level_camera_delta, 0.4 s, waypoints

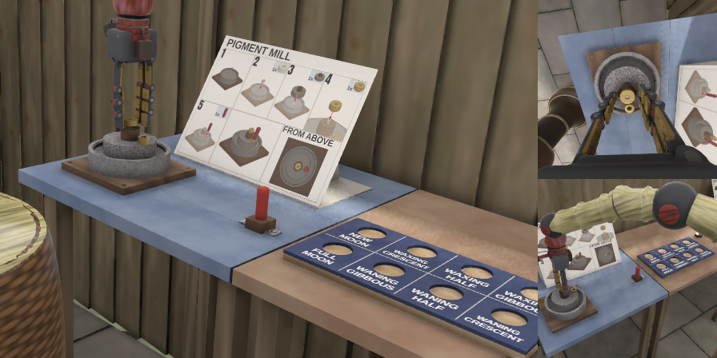R -251 422 1536, 0 100 1, 71 0 71, 45. Base. Camera 545, 3 33 94, 100 -8 0

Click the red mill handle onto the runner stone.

R507475493500500500500 B500500500
